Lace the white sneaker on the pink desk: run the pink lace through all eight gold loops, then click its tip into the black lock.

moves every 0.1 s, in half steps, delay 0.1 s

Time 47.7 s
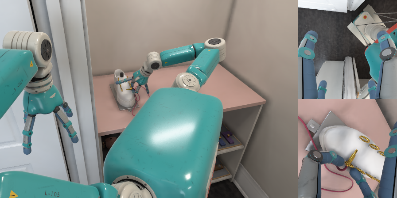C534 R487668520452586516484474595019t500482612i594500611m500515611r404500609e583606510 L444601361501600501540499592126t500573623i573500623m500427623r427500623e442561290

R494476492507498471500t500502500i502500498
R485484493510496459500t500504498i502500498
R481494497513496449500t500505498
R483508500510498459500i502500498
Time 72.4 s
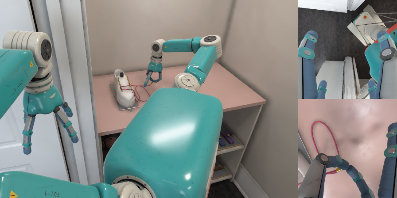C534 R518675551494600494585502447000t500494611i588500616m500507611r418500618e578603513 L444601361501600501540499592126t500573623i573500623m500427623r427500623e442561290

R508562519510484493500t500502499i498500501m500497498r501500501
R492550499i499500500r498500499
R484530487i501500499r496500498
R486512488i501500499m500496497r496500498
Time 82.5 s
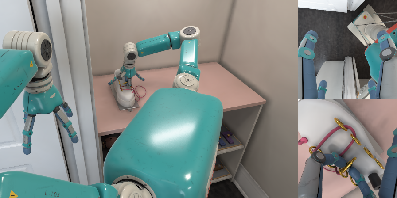C534 R480666532492596526469473591010t500489611i596500609m500512611r407500611e554597520 L444601361501600501540499592126t500573623i573500623m500427623r427500623e442561291

Rt500505500m500495500
Rt500499500m500497500
Rt500502498m500496497r497500498
Rt500505497i497500503m500493495r501500500
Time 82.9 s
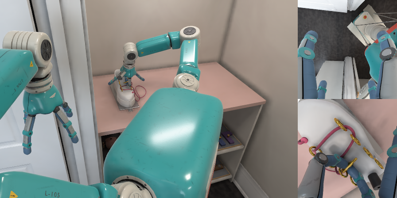C534 R480666532491596526469473591005t500491612i596500609m500509612r407500611e554597520 L444601361501600501540499592126t500573623i573500623m500427623r427500623e442561291

Ri494500505r503500502
R496492498496498508500r505500504
R491488497493496517500i494500504r505500504
R485488493492494523500i495500504r506500504
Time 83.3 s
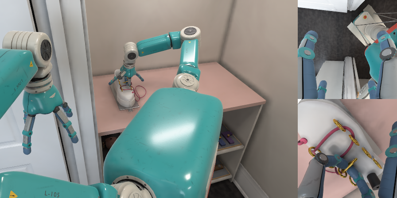C534 R479666531488596524469474591003t500492611i591500613m500508611r410500613e555597520 L444601361501600501540499592126t500573623i573500623m500427623r427500623e442561291

R480492489494494523500i494500504r506500504
R479496490495496518500
R480498492497498509500r505500503
R481498494498498504500i497500502
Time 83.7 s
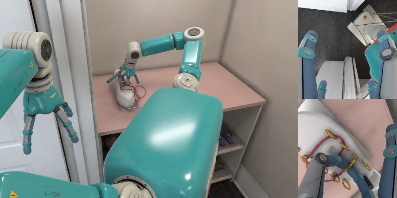C534 R475665530473594519470473591003t500492612i585500617m500508611r416500618e559598519 L444601361501600501540499592126t500573623i573500623m500427623r427500623e442561291

R483498493i497500502
R489500495
R497504500r502500501e492492499
Re497496500
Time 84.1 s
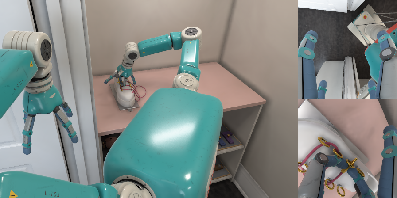C534 R472665529472594518470473591003t500492612i582500619m500508611r419500619e556597520 L444601361501600501540499592126t500573623i573500623m500427623r427500623e442561291

hold
hold
hold
Rt500503498m500495497
Rt500501499m500498499
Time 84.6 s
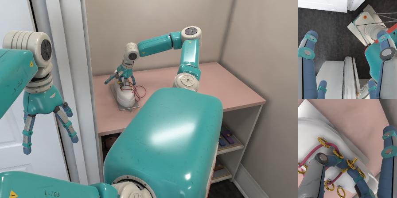C534 R472666529472594518469473591003t500492612i582500619m500508611r420500620e556597519 L444601361501600501540499592126t500573623i573500623m500427623r427500623e442561291

Rt500499500m500501500
Rt500498500m500502500
Rt500497500m500503500
Rt500496500m500504500
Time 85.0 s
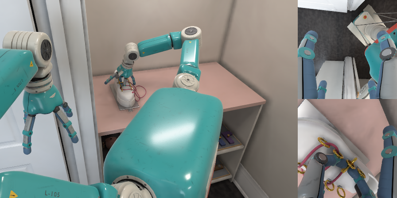C534 R472666529472594518469473591006t500491612i582500619m500510612r420500620e556597519 L444601361501600501540499592126t500573623i573500623m500427623r427500623e442561291

hold
Ri503500498m500502500r497500498
R500496500i505500497r495500497
R500486497502502496500r495500497
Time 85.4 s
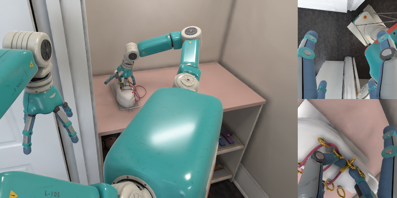C534 R472666529472594518469473591013t500487612i583500619m500513612r419500619e556597519 L444601361501600501540499592126t500573623i573500623m500427623r427500623e442561290

R503474493503504491500
R498472490508506477500
R492476491512510465500i502500498r496500498
R484486491516514453500t500500499i506500496r493500495e392468495
